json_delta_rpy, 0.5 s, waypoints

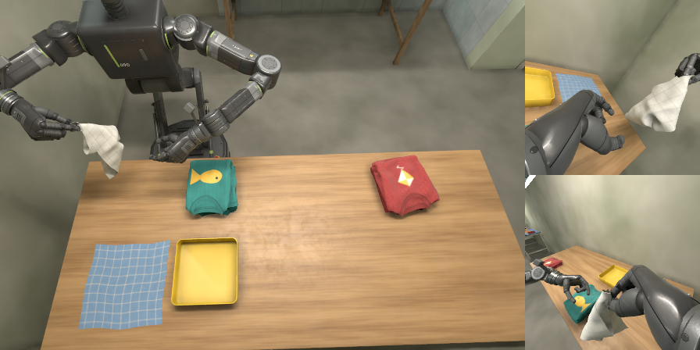R 469 -69 402, -16 68 -72, 93 36 13, 0, tips 14 38 125, 17 51 126, 6 45 63, -10 43 56, -22 42 51. L 471 114 261, -26 -89 -38, -96 28 0, 28, tips 15 -17 124, 15 -76 125, 7 -44 74, -10 -40 66, -22 -39 60. Base. Camera 969 443 1074, -42 2 -91, 7 100 -1

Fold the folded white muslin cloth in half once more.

{"right": {"position": {"x": 0.5, "y": 0.0, "z": 4.6}, "rotation": {"roll": -3.8, "pitch": -0.4, "yaw": 10.0}, "thumb": {"thumb_x": 3.8, "thumb_y": 28.9, "thumb_z": -12.9}, "index": {"index_x": 5.0, "index_y": -26.3, "index_z": -12.6}, "middle": {"middle_x": 0.0, "middle_y": -0.3, "middle_z": 0.6}, "ring": {"ring_x": -0.2, "ring_y": 0.3, "ring_z": -0.2}, "little": {"little_x": 0.4, "little_y": 0.0, "little_z": 0.0}}, "left": {"position": {"x": -0.2, "y": 0.1, "z": 0.1}, "thumb": {"thumb_x": 0.2, "thumb_y": 0.4, "thumb_z": 0.0}, "index": {"index_x": 0.0, "index_y": 0.1, "index_z": 0.0}, "middle": {"middle_x": 0.0, "middle_y": 0.0, "middle_z": 0.1}, "ring": {"ring_x": 0.0, "ring_y": 0.1, "ring_z": 0.0}, "little": {"little_x": 0.2, "little_y": 0.0, "little_z": 0.1}}}
